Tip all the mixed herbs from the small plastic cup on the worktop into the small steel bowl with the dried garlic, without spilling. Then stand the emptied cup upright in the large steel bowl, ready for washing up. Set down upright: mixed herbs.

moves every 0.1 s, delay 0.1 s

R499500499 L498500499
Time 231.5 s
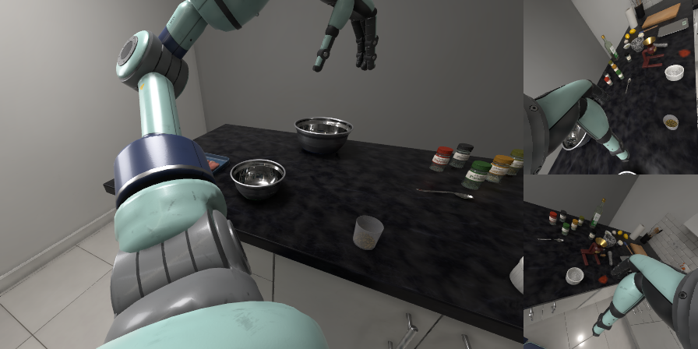C531 R595510264500600500594500535096t515488623i521606624m504606625r487607622e580486176 L541506360500600501406501466096t515512623i521394624m504394625r487393622e450508350

R499497499 L498498499
R498492499e505498505 L498493499e508486499
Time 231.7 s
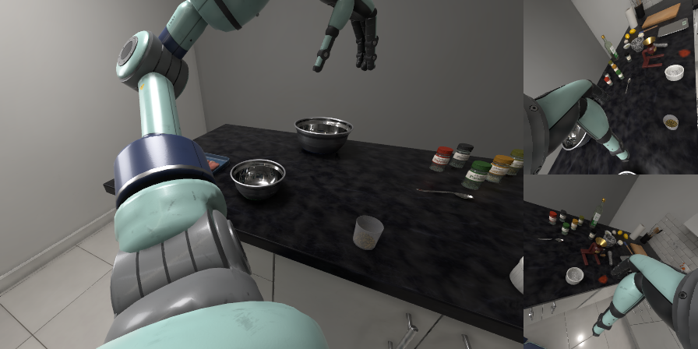C531 R595510264499600500594501535096t515488623i521606624m504606625r487607622e580486175 L541506360500600501406500466096t515512623i521394624m504394625r487393622e450508350

R498486500e505491505 L498486499e508480500
R498480500e505485505 L498480499e508474499
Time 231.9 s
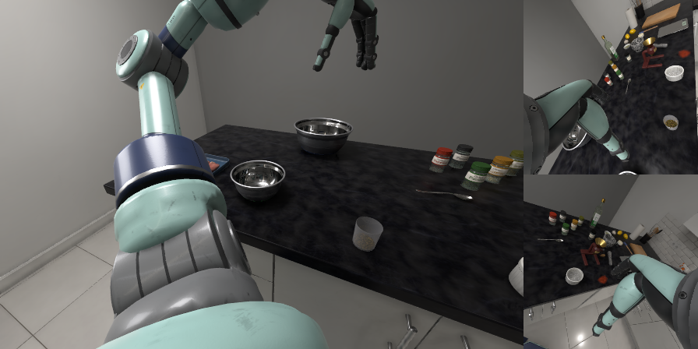C531 R595510264499600500594501535096t515488623i521606624m504606625r487607622e580486175 L541506359500600501406500466096t515512623i521394624m504394625r487393622e450508350

R498476499e504484505 L498477499e508470498
R498475499e504483506 L498475499e508469497
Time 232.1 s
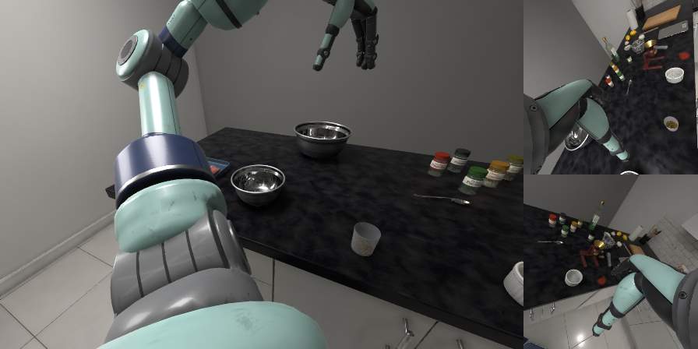C531 R595509264500600500594501535096t515488623i521606624m504606625r487607622e579485176 L541505359500600501406500466096t515512623i521394624m504394625r487393622e450507349

R498476499e504484506 L498476500e509470498
R498478500e505485505 L498478500e509472499
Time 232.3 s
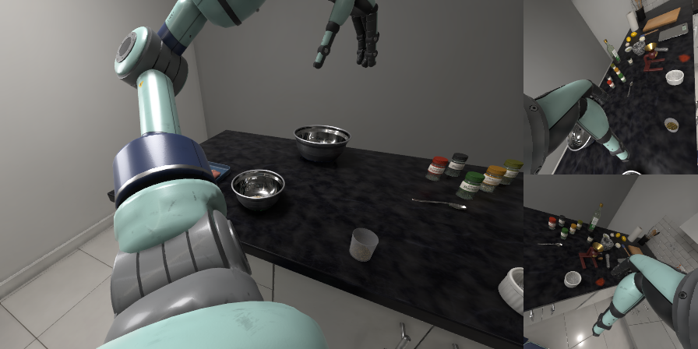C531 R595508264500600500594501535096t515488623i521606624m504606625r487607622e579486176 L541505359500600501406500466096t515512623i521394624m504394625r487393622e450508349

R498479500e505485505 L498479499e508473499
R498481500e506486505 L498481499e508474500
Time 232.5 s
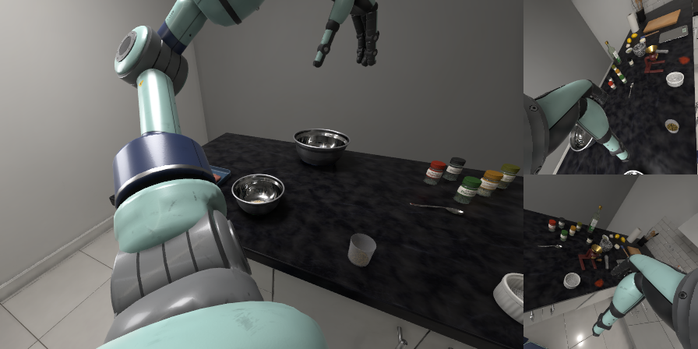C531 R595508264500600500594501535096t515488623i521606624m504606625r487607622e579485176 L541504360500600501406500466096t515512623i521394624m504394625r487393622e450506349

R498481499e506486504 L498481499e508474500
R499479499e505485505 L498479499e508472499
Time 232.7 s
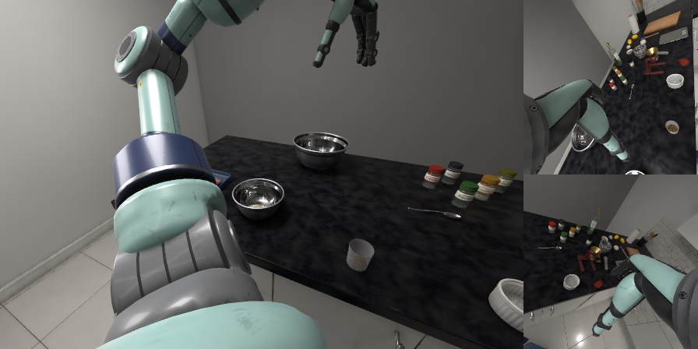C531 R595508264499600500594501535096t515488623i521606624m504606625r487607622e579486176 L541505359500600501406500466096t515512623i521394624m504394625r487393622e450507349

R499479499e505485505 L498479499e508472499
R498480499e505485505 L498479499e508473500
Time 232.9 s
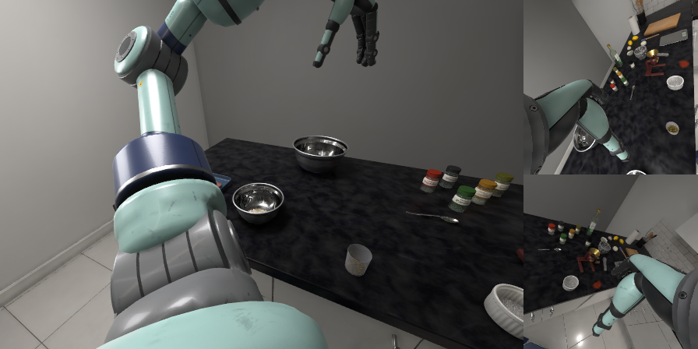C531 R595508264499600500594501535096t515488623i521606624m504606625r487607622e579486176 L541504359500600501406500466096t515512623i521394624m504394625r487393622e450507349

R498480499e505485505 L497480499e509473500
R498480500e506486505 L498481499e508473500
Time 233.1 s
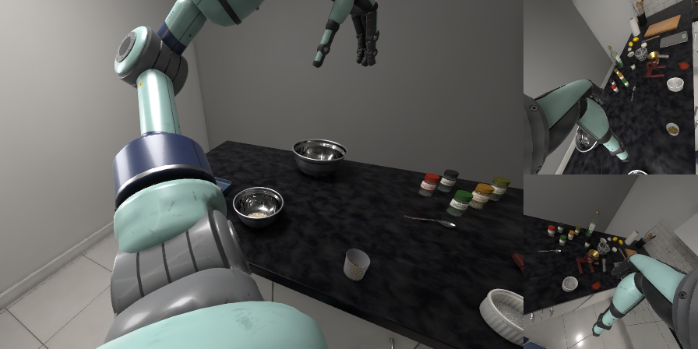C531 R595508264500600500594501535096t515488623i521606624m504606625r487607622e579485176 L540504359500600501406500466096t515512623i521394624m504394625r487393622e450506349

R498482500e506486505 L498482499e508474500
R498486499e507487504 L498486500e507477502
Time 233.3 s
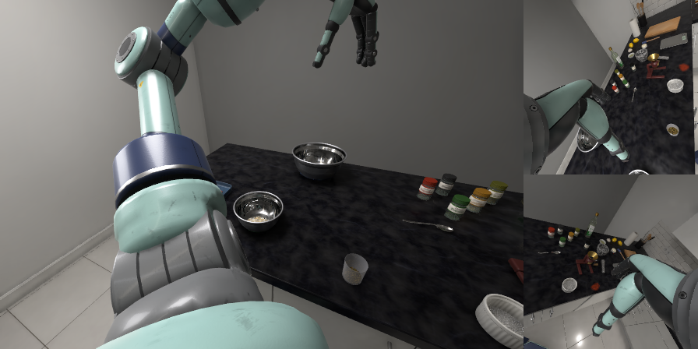C531 R595508264500600500594501535096t515488623i521606624m504606625r487607622e579486176 L540505359500600501406500466096t515512623i521394624m504394625r487393622e449508349

R498492499e507494504 L498493500
hold
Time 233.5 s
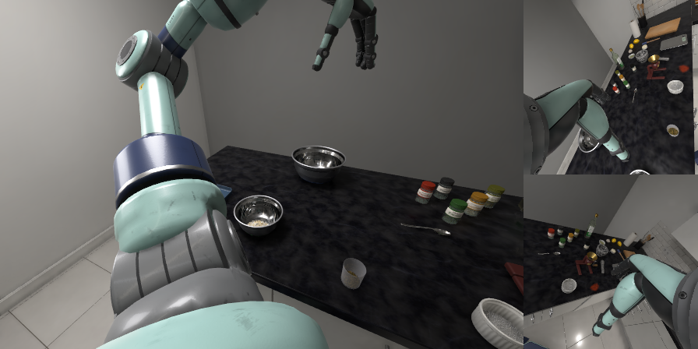C531 R595510264500600500594500535096t515488623i521606624m504606625r487607622e579485175 L540507359500600501406501466096t515512623i521394624m504394625r487393622e449508350

hold
hold
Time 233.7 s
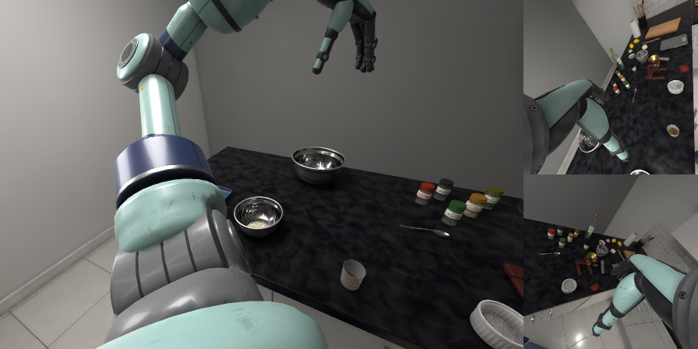C531 R595511264500600500594501535096t515488623i521606624m504606625r487607622e580485175 L541507359500600501406500466096t515512623i521394624m504394625r487393622e449508350

L497498499
hold
L498502497t500497501i500503501m500503500r500504500
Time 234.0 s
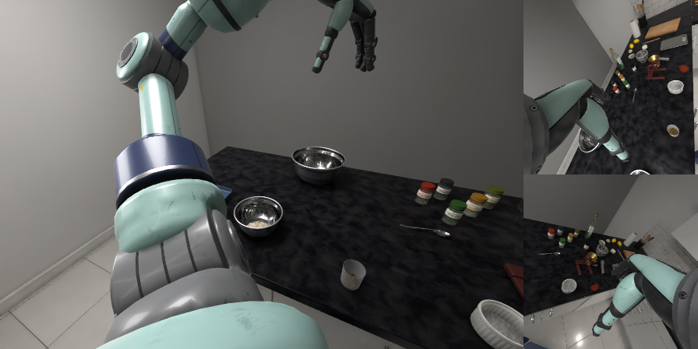C531 R595510264499600500594501535096t515488623i521606624m504606625r487607622e579485175 L540507359500600501406500466096t515512623i521394624m504394625r487393622e449508350

L500510495t500496501i500505501m500505500r500505500
L501519494499499499500t500495501m500505500r500505500
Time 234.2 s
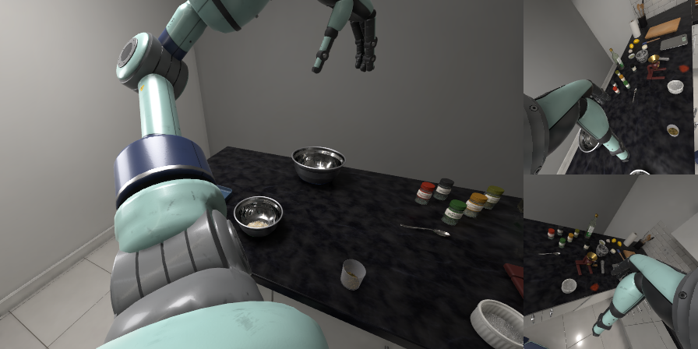C531 R595510264500600500594501535096t515488623i521606624m504606625r487607622e580485175 L541508359500600501406500466096t515511624i521396625m504395625r488396622e449510351

L502527493498499499500t500495501i500504501m500502500
L502535493496498498500t500488502i500507501m500504500
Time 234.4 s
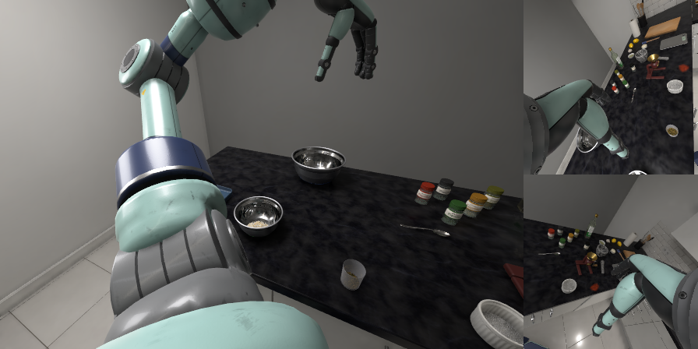C531 R595510264500600500594501535096t515488623i521606624m504606625r487607622e579485175 L541513358501600500406501465093t515507624i521400625m504399625r488398622e449514353

L501543492494496497500t499500500i500501500m500501500
L499547492492496496500t500503499i500498499
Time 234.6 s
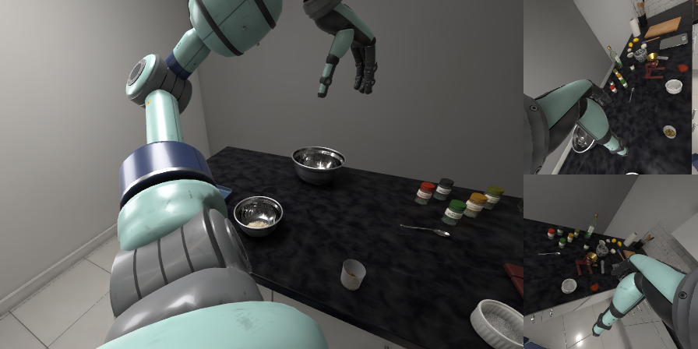C531 R595510264499600500594501535096t515488623i521606624m504606625r487607622e579485175 L542519356502600498407501464088t515504625i521402626m504399625r488399622e448518355

L498547493491496496500
L501547493491495496500e526567513
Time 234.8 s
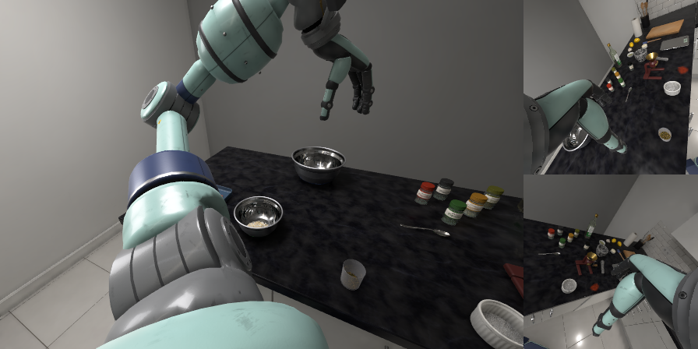C531 R595510264500600500594501535096t515488623i521606624m504606625r487607622e579485175 L543529355505600493408502460088t515504625i521402626m504400625r487399622e451532359

L502550493491495495500e519564503
L501554493490495495500e508563493
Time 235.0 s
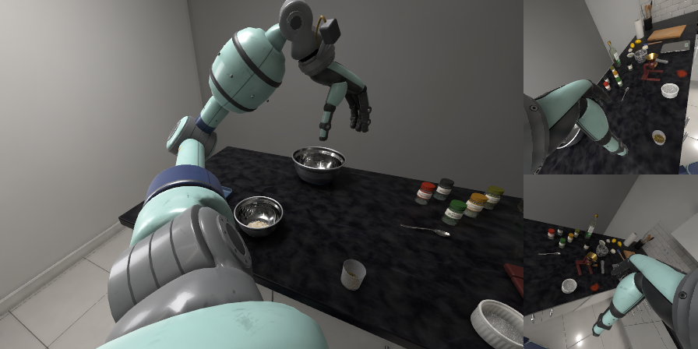C531 R595510264500600500594501535096t515488623i521606624m504606625r487607622e580485175 L544539353510599486410503456091t515506624i521400625m504400625r487399622e459551363

L499554493490494495500
L500553492490494495500
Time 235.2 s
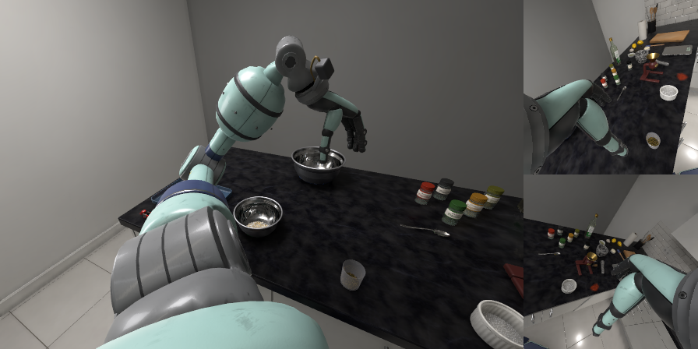C531 R595511264499600500594501535096t515488623i521606624m504606625r487607622e579485175 L545551352515597479412503452091t515507624i521400625m504400625r487399622e460568361

L501552492491495495500
L502553493491495495500
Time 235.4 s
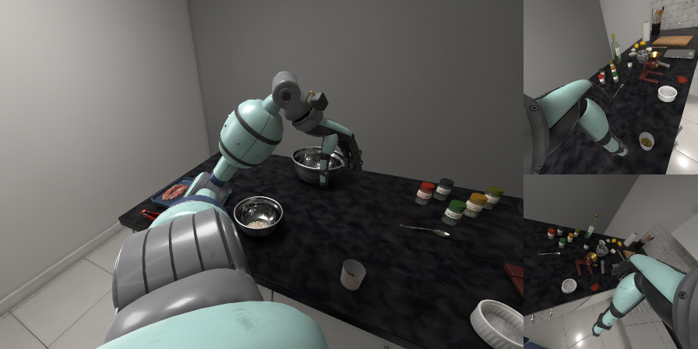C531 R595510264500600500594501535096t515488623i521606624m504606625r487607622e580486175 L546566350521593471415503447091t515507624i521400625m504400625r487399622e461590352

L503553492490494495500
L503551491491494495500
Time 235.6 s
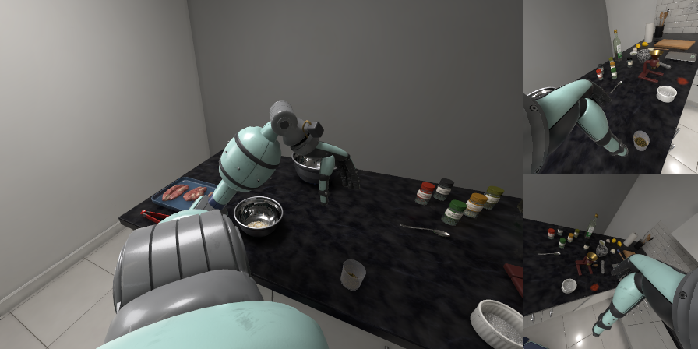C531 R595510264500600500594501535096t515488623i521606624m504606625r487607622e579486175 L547578348526590465418502443091t515507624i521400625m504400625r487399622e459602343

L503549491493495496500
L504544490494497497500
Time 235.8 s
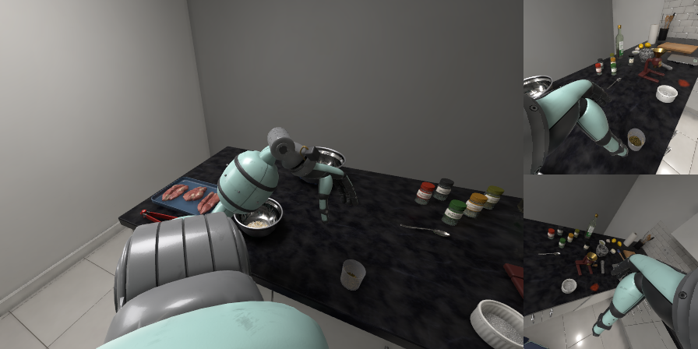C531 R595510264499600500594501535096t515488623i521606624m504606625r487607622e579486175 L548589346531587461420501439091t515507624i521400625m504400625r487399622e456610333

L504536490
L505529491499499499500
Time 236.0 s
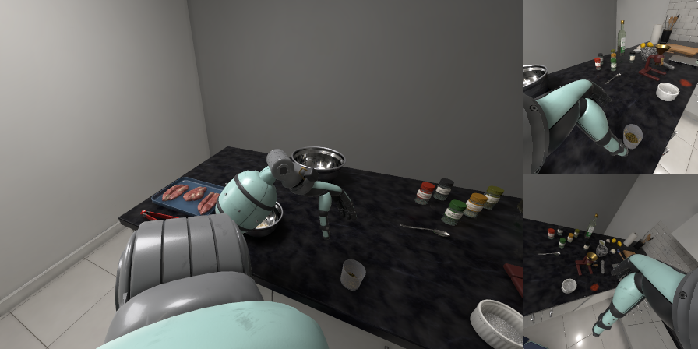C531 R595510264500600500594501535096t515488623i521606624m504606625r487607622e580486175 L550599344533584458421500438091t515507624i521400625m504400625r487399622e454614327

L505521492
L503514494
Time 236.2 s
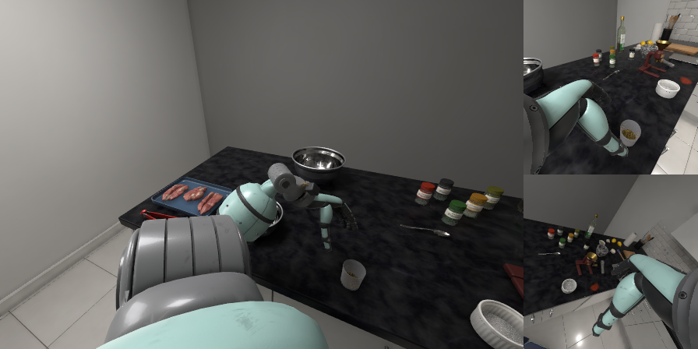C531 R595510264500600500594501535096t515488623i521606624m504606625r487607622e580486175 L551603343534584458422500438091t515507624i521400625m504400625r487399622e453616325

L500506496
hold
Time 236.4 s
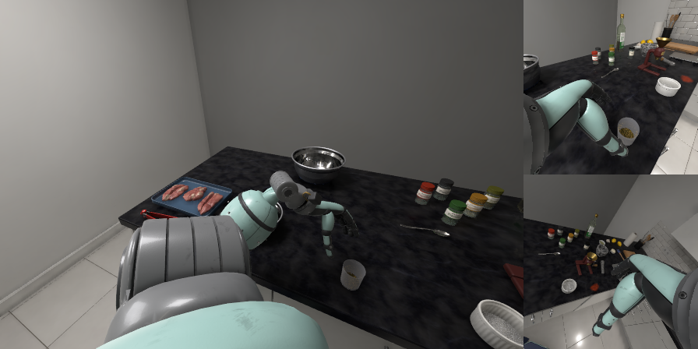C531 R595510264499600500594501535096t515488623i521606624m504606625r487607622e579486175 L552607341534584458422500438091t515507624i521400625m504400625r487399622e452617322

hold
hold
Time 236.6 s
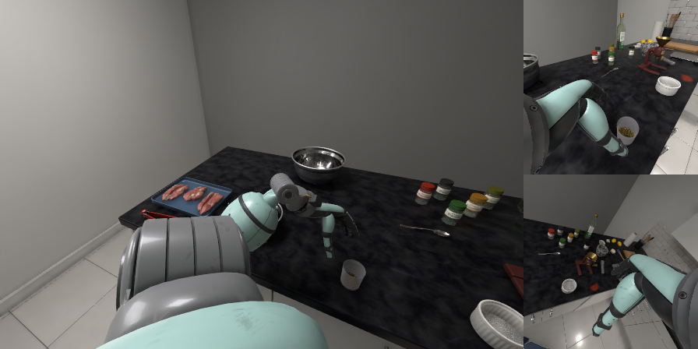C531 R595510264500600500594501535096t515488623i521606624m504606625r487607622e579486175 L552607341534584458422500438091t515507624i521400625m504400625r487399622e452617322

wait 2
L498498500
L497498500
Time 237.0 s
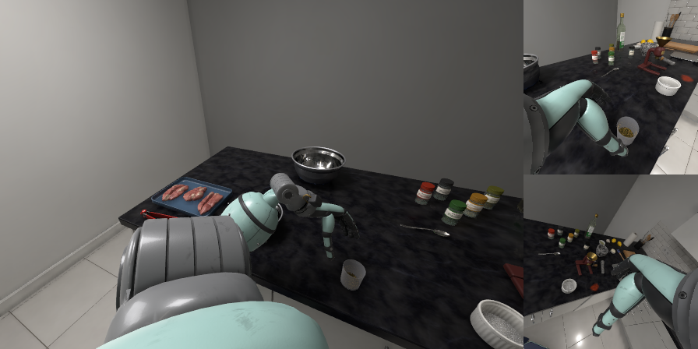C531 R595510264500600500594501535096t515488623i521606624m504606625r487607622e579486175 L552607341534584458422500438091t515507624i521400625m504400625r487399622e452617322

hold
hold
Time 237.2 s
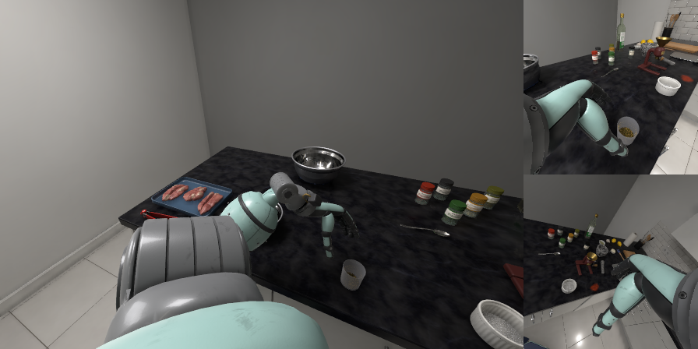C531 R595510264500600500594501535096t515488623i521606624m504606625r487607622e579486175 L552607341534584458422501438091t515507624i521400625m504400625r487399622e452617322

L500504497t500498500i500502500m500501500r500501500
L503509494t500494500i500505500m500504500r500504500
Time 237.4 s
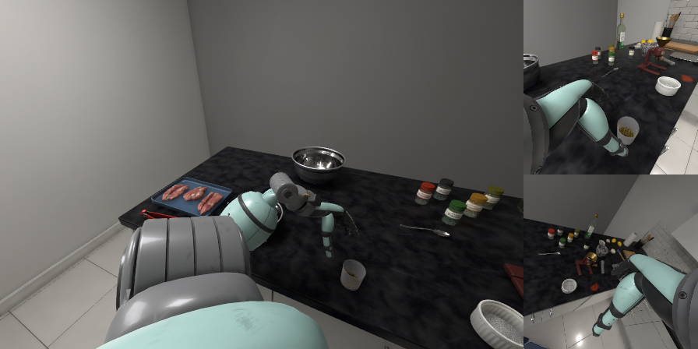C531 R595510264500600500594501535096t515488623i521606624m504606625r487607622e579486175 L552607341534584458422501438091t515507624i521400625m504400625r487399622e452617322

L504513492t500494500i500506500m500505500r500505500
L505516492t500494500i500506500m500505500r500505500
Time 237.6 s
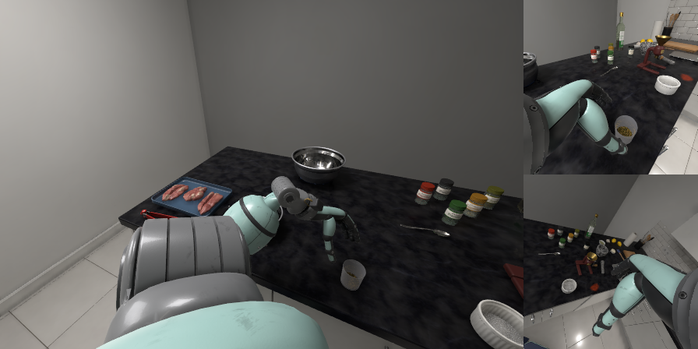C531 R595510264500600500594501535096t515488623i521606624m504606625r487607622e579486175 L553610339534584458422500438082t515502624i521405625m504403625r488402622e452618320

L506518491t500494500i500506500m500505500r500505500
L506518490t500493500i500506500m500505500r500505500
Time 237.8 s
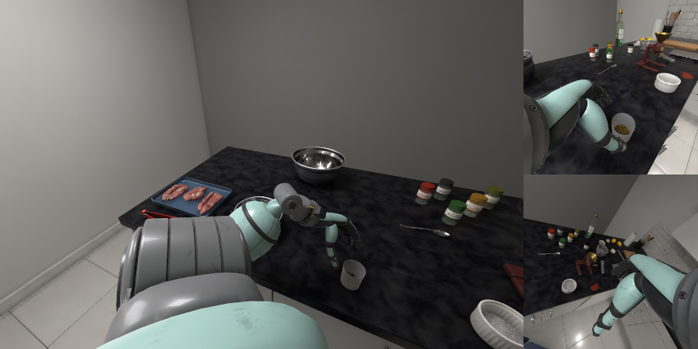C531 R595510264500600500594501535096t515488623i521606624m504606625r487607622e579486175 L555614337534584458422500438076t515498624i521409625m504406625r488405622e452620317

L505516491t500494500i500506500m500505500r500505500
L504513492t500494500i500506500m500505500r500505500
